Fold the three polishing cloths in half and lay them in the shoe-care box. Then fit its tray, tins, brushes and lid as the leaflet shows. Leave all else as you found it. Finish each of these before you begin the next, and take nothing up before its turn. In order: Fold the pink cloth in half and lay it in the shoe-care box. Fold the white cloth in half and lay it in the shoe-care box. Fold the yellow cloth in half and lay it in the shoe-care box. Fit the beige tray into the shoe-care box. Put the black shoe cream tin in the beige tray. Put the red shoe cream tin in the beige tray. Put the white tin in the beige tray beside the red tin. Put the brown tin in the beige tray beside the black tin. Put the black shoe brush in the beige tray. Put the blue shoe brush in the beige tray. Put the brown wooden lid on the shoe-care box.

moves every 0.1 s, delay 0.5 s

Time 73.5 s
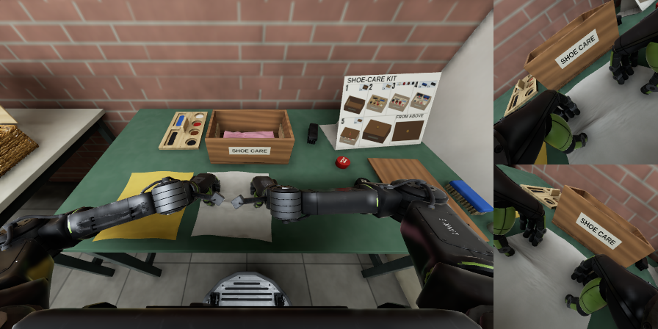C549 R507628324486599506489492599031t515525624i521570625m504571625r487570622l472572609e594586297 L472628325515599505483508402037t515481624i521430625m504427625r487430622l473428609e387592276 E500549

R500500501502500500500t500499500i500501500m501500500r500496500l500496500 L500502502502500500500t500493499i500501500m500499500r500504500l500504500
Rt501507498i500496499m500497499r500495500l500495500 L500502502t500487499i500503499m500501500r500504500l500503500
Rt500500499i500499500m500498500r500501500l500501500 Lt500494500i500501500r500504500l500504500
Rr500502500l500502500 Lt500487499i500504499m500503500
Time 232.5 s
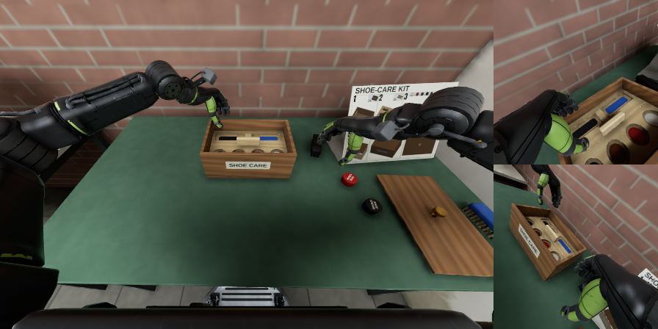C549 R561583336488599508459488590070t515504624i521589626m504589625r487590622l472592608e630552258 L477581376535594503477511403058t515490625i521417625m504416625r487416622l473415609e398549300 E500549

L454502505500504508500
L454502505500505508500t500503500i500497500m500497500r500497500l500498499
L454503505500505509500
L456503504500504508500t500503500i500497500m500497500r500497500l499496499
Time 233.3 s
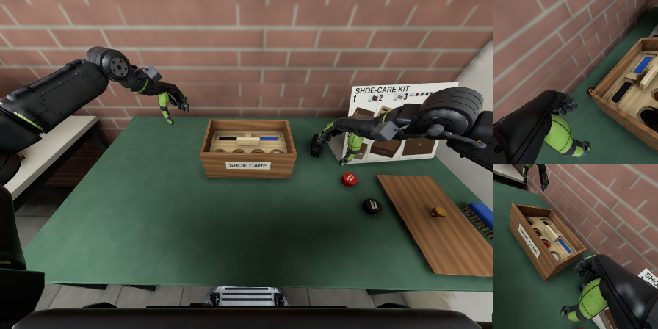C549 R561583336488599508459488591070t515504624i521589626m504589625r487590622l472592608e630552258 L437582381512599500463504407070t515496625i521410625m504410625r487410622l473410609e389548292 E500549

L494500500
hold
L500498499500500500500
hold
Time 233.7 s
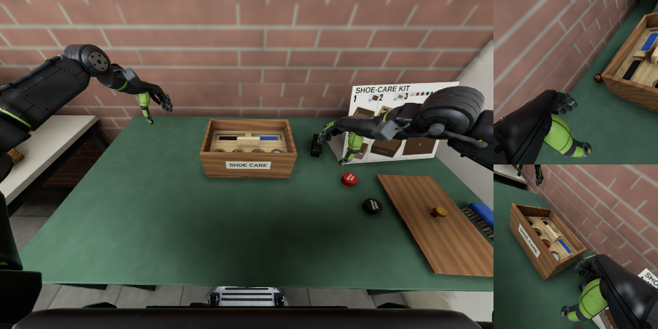C549 R561582336488599508459488591070t515504624i521589626m504589625r487590622l472592608e630552258 L421583383502600500458500409075t515498625i521408625m504408625r487408622l473408608e387547291 E500549

hold
Ri500501500
Rt500496500i501505500m500503500r500493499l500498501
Rt500490500i501509500m501508500r501471490l502480503
Rt500486499i502514499m502514500r502453467l506455490
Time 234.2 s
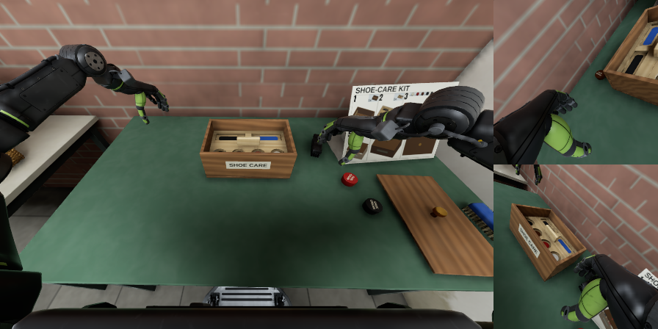C549 R561582336488599508459488590070t515504624i521589626m504589625r487590622l472592608e630552258 L418583383500600500457500409075t515498625i521408625m504408625r487408622l473408608e387548291 E500549

Rt500488499i502509500m502514500r503461452l507449464
Ri502507499r502482459l504471451
Rr501497477l500494465
Ri500502499l500502487
Rr500500498l501499497
Rr500500498l501500498
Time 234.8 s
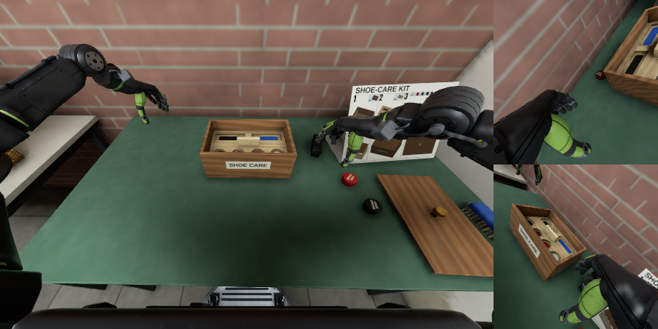C549 R561582336488599508459488590088t515495624i522599626m505597626r488559610l475568610e630552258 L418583383500600500458500409075t515498625i521408625m504408625r487408622l473408608e387548291 E500549

Rl500501497
Rr500500499
hold
hold
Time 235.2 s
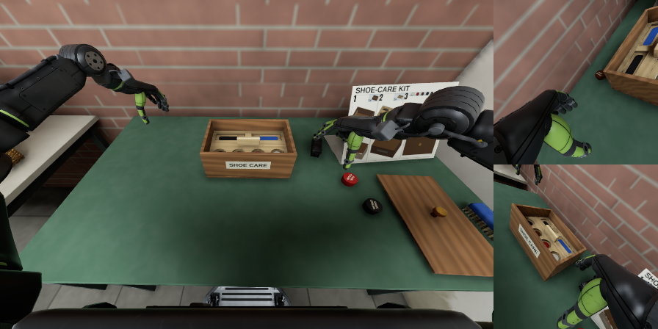C549 R561582336488599508459488591096t515488623i524605624m506606625r490540568l478539563e630552258 L418583383500600500458500409075t515498625i521408625m504408625r487408622l473408608e387548291 E500549

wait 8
E495501
E477506
E447514
E413524
E383532
E363537
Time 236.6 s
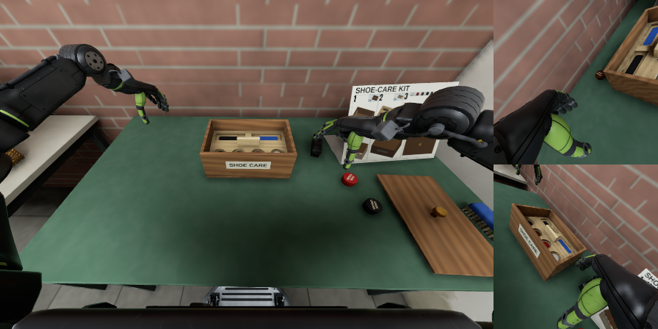C549 R561582336488599508459488590096t515488623i524606624m506606625r490540566l479539560e630552258 L418583383500600500458500409075t515498625i521408625m504408625r487408622l473408608e387548291 E500549

L501499499 E355539
E361538
E380533
E409525
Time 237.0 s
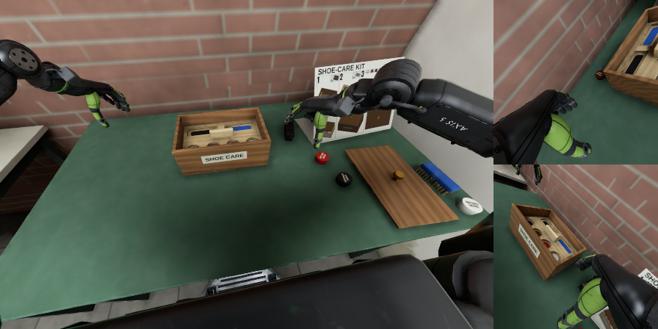C553 R534581349486599504439488578096t515488623i524606624m506606625r490540566l479539560e620551290 L384582360500600500481500402075t515498625i521408625m504408625r487408622l473408608e376546263 E486553

E445515
hold
hold
hold
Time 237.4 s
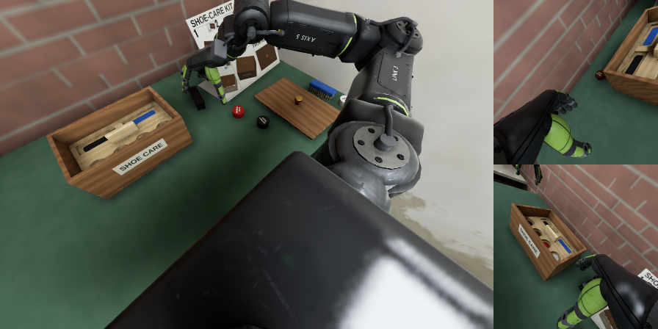C562 R461578350486599496405488529096t515488623i524606624m506606625r490540566l479539560e566548351 L332579274500600500540500408075t515498625i521408625m504408625r487408622l473408608e381544189 E452562

hold
hold
hold
hold
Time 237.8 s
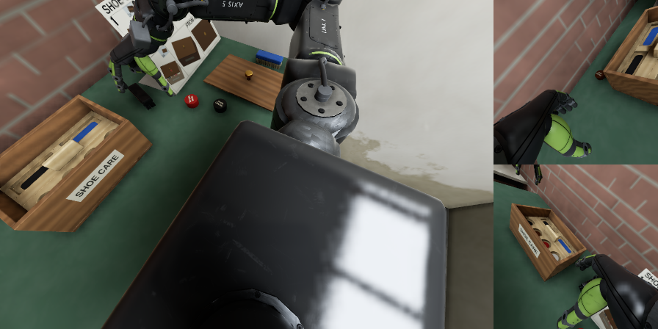C566 R434577338488599493401488505096t515488623i524606624m506606625r490540566l479539560e535547365 L327578233500600500561500421075t515498625i521408625m504408625r487408622l473408608e396543163 E437566

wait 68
R507501504499504500500t500503501i500497501m500496500
R513504510498508500500t500504501i500495501m500495500
R520507516496512501500t500508502i500494502m500499500
R525509519495514501500t500503501i500497501m500497500
R527510520495516501500t500506501i500496501m500497500r500500499l500500499
R526510521495516500500t500501500i500498500m500496500r499500500
R526510521495516500500t500505501i500498500r500500499
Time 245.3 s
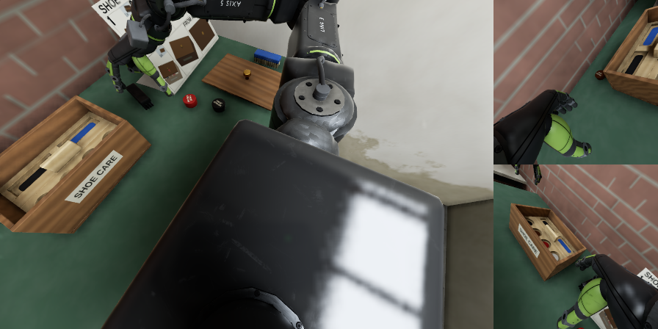C566 R434578339488599492401488506096t515489623i524605624m506605625r490540566l479539560e536547365 L327578232500600500562500421075t515498625i521408625m504408625r487408622l473408608e396543162 E437566

R526510521495516500500t501514501i500494501m500493500r500500497l500500498
R526510520495516501500t500502500i500499500m500497500r501500500l501500500
R526510520495516501500t500511501i500495501m500493500r500500499l501500499
R526511520495516500500t500495499i500502499m500498500r500500502l500500501e522500486
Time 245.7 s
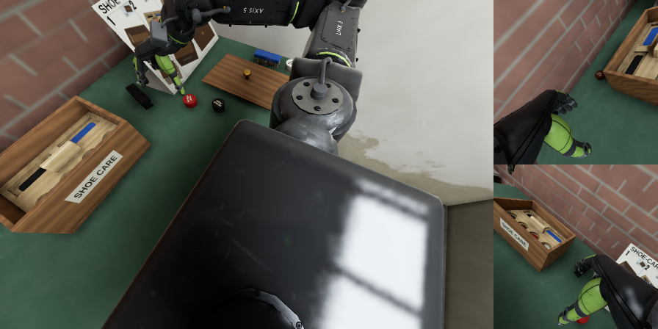C566 R444582346485598489404488527090t515495625i524599626m506601625r490540566l479539560e549547361 L327578232500600500562500421075t515498625i521408625m504408625r487408622l473408608e396543162 E437566

R525512520495516500500t500506500i500497500m500494500r500500499l500500499
R523518518495516501500t500493499i500503499m501500500r500500501l500500501
R522526516496516500500t500506500i500497500m500495500r500501499l500500499
R519529513496515500500t500494499i500502500m500502500r500500502l500500501
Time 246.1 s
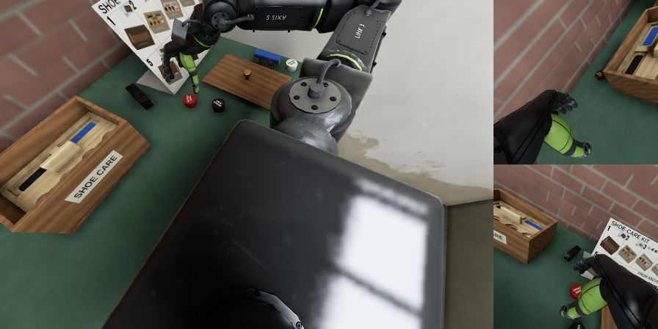C566 R455586355481597485414490550074t515505626i524594627m506595625r490540564l479539558e561546354 L327578232500600500562500421075t515498625i521408625m504408625r487408622l473408608e396543162 E437566

R516528510496513500500t500503500i500498500m500498500r500500499l500500499
R512521507497510500500t500495499i500501500m500502500r500500501l500500501
R508514505498507500500t500504500i500497500m500498500r500500499l501500499
R504507502t500496499i500500499m500503500r500500501l500500501
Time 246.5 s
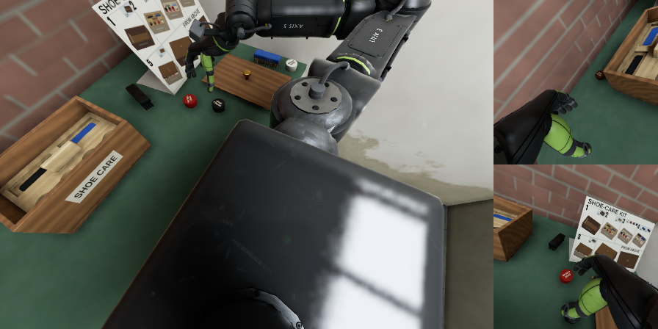C566 R465593364476595482428495570071t515506626i524594626m506591625r490540564l479539558e570546348 L327578232500600500562500421075t515498625i521408625m504408625r487408622l473408608e396543162 E437566

hold
Rl500500501
hold
hold
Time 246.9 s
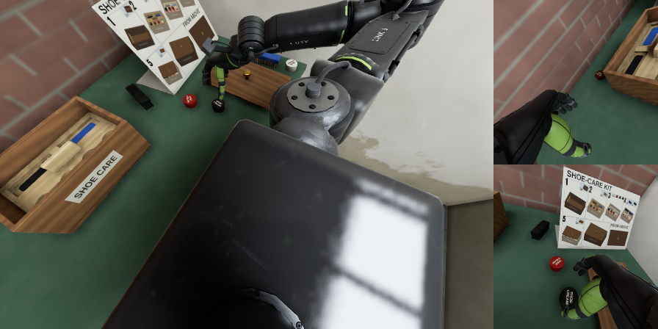C566 R471605369472594482443499582072t515505626i524593626m506590625r490540565l478539558e573545346 L327578232500600500562500421075t515498625i521408625m504408625r487408622l473408608e396543162 E437566

R500504499
R500510499i500499500
R500517500t500505501i500496501m500497500e496505504
R500520500t500503500i500497500
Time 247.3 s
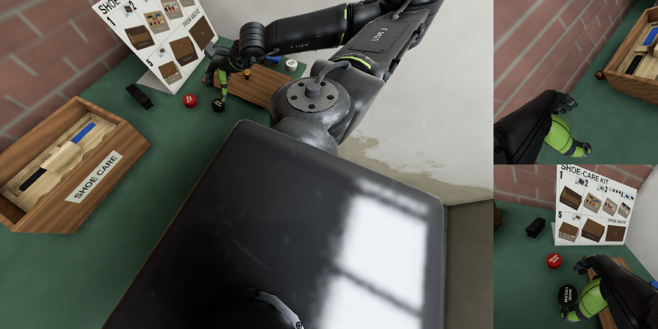C566 R472607370472594482445500584077t515501625i524593625m506593625r490540566l478539559e573545345 L327578232500600500562500421075t515498625i521408625m504408625r487408622l473408608e396543162 E437566

R500522500t500504500i500497500m500498500
R501522499t500501500i500498500m500498500
R501516499t500501500m500497500
R500509499t500508500i500495500m500494499r500500498l500500498
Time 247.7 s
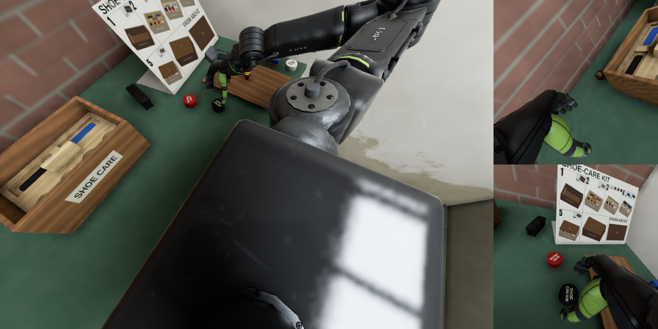C566 R472610370472594482445500584077t515501625i524593625m506593625r490540566l479539559e572545346 L327578232500600500562500421075t515498625i521408625m504408625r487408622l473408608e396543162 E437566

R500504500t500501500i500499500m500499500r499500500l501500500
Rt500507500i500496500m500496500r500500499l500500499
R501499499t500496499i500502500m500502500r500500502l500500501
Rt500502499i500496500m500495500r500500501l500500501
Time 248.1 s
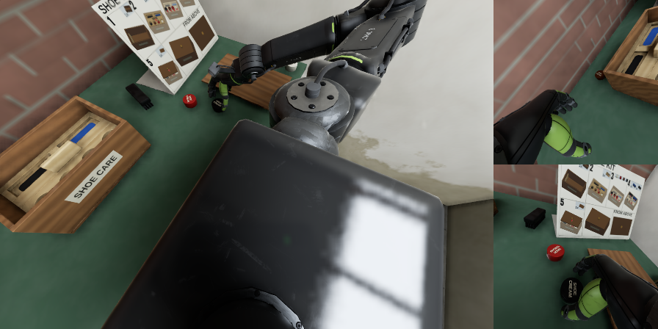C566 R472620370472594482445500584069t515505625i524589626m506590625r490540566l479539559e570546348 L327578232500600500562500421075t515498625i521408625m504408625r487408622l473408608e396543162 E437566

Rt500503500i500496500m500495500
Rt500505500m500495500
Rt500505500i500495500m500495500
Rt500504500i500495500m500495500
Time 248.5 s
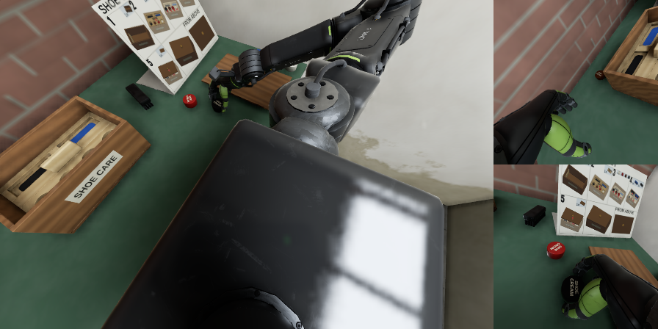C566 R472622370472594482445500584060t515510625i523585626m506585625r490540565l479539558e569547349 L327578232500600500562500421075t515498625i521408625m504408625r487408622l473408608e396543162 E437566

Rt500504500i500495500m500495500
Rt500504500i500495500m500499500
Rt500499500i500495500m500501500
Rt500503500i500498500m500498500
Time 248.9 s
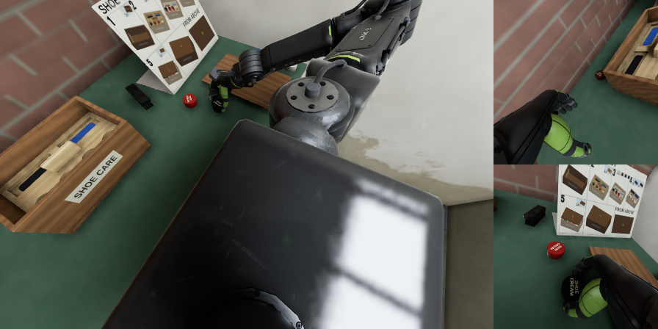C566 R472621370472594482445500584054t515513624i523582626m506581625r490540566l479539559e569547349 L327578232500600500562500421075t515498625i521408625m504408625r487408622l473408608e396543162 E437566

Rt500510499i500496499m500494499r500500498l500500499
Rt501517497i499493498m500491498r500500497l501500497
Rt501518497i499492499
Rt501519497i499491499m500490498r500500497l501501497
R500497499r500500497
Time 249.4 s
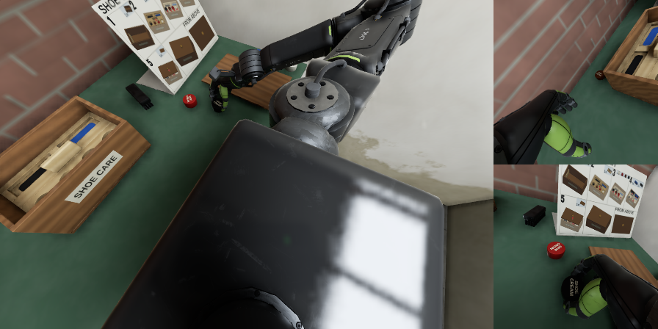C566 R472621370472594482445500584048t515515625i524576626m506578626r490540566l479539559e569547349 L327578232500600500562500421075t515498625i521408625m504408625r487408622l473408608e396543162 E437566

R500487499l500500498
R499475497r500500497l500500498
R497464494500499500500
R492459489500497500500r500501497l500501498
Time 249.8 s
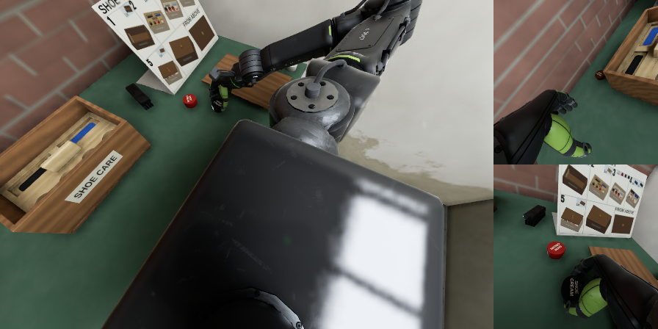C566 R472621370472594482445500584045t515516624i524575625m506577625r490540563l479539557e569547349 L327578232500600500562500421075t515498625i521408625m504408625r487408622l473408608e396543162 E437566

R482464481500492500500
R472472475500488500500
R466476471500486500500r500501498l500501498
R465477470500486500500
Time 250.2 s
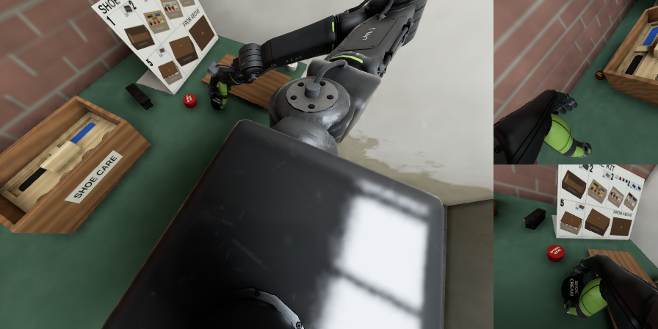C566 R472616369472594482445500584044t515516624i524575626m506576626r490540560l479540554e570546348 L327578232500600500562500421075t515498625i521408625m504408625r487408622l473408608e396543162 E437566

R466477470500485500500
R466477470500485501500r499502499
R466479469500486501500
R466480468500486500500
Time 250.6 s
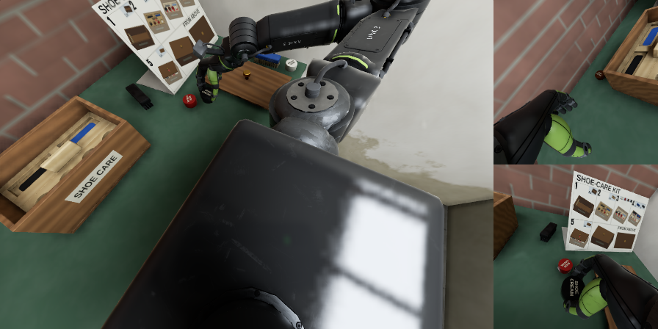C566 R464602362474594479437500578044t515516624i524575626m506576626r490541558l478541552e568545350 L327578232500600500562500421075t515498625i521408625m504408625r487408622l473408608e395543163 E437566

R466482468500486500500e455498515 Le501500500
R466485468500486500500
R465488467500487501500
R465491466500487500500
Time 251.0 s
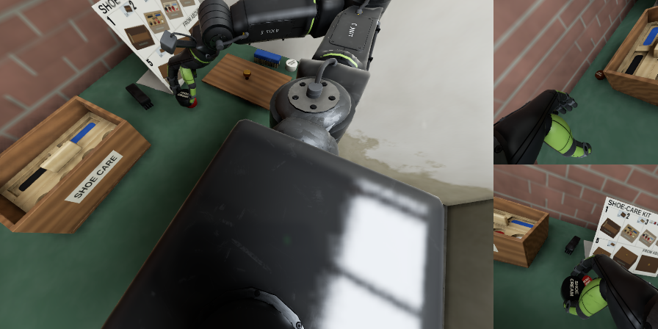C566 R449592349479594474422500562044t515516624i524575626m506576626r490542556l478542551e555547358 L327578232500600500562500421075t515498625i521408625m504408625r487408622l473408608e396543162 E437566

R465493466500487500500
R464495465500487501500e450497499
R464497465500487501500e450496495
R465496465500487500500
